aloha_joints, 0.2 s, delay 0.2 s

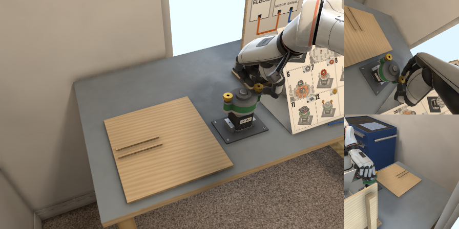R joints 26 -9 113 3 44 -60, 550 -206 122, 3 -27 -96, 99 14 -1, 14, tips 24 41 155, 25 92 156, 9 62 104, -14 57 92, -31 55 83. Torso joints 300. Camera 107 315 635, 65 -35 -67, -53 -85 -7
[0.461, -0.150, 1.976, 0.059, 0.764, -1.042, 0.10, 0.024, 0.041, 0.155, 0.025, 0.092, 0.156, 0.009, 0.062, 0.104, -0.014, 0.057, 0.092, -0.031, 0.055, 0.083, 0.300]

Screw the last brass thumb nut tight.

[0.578, -0.069, 1.896, 0.338, 1.026, -1.774, 0.10, 0.024, 0.041, 0.155, 0.025, 0.092, 0.156, 0.009, 0.062, 0.106, -0.014, 0.057, 0.093, -0.030, 0.055, 0.084, 0.300]
